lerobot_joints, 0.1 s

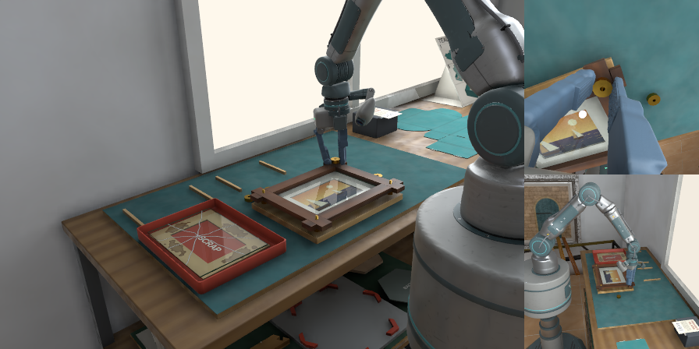R joints 1 39 107 -6 37 -152, 555 -20 71, -3 -6 -100, -41 -91 7, 24. Torso joints 227. Base. Camera -416 672 557, 83 -39 -40, -45 -89 -6
{"j1.pos": 0.6, "j2.pos": 38.7, "j3.pos": 106.6, "j4.pos": -5.6, "j5.pos": 36.6, "j6.pos": -151.9, "grip.pos": 27, "t1.pos": 227.4, "forward.pos": 0.0, "left.pos": 0.0, "turn_left.pos": 0.0}

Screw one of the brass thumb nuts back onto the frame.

{"j1.pos": 0.7, "j2.pos": 38.8, "j3.pos": 106.4, "j4.pos": -3.6, "j5.pos": 37.9, "j6.pos": -124.5, "grip.pos": 16, "t1.pos": 227.4, "forward.pos": 0.0, "left.pos": 0.0, "turn_left.pos": 0.0}
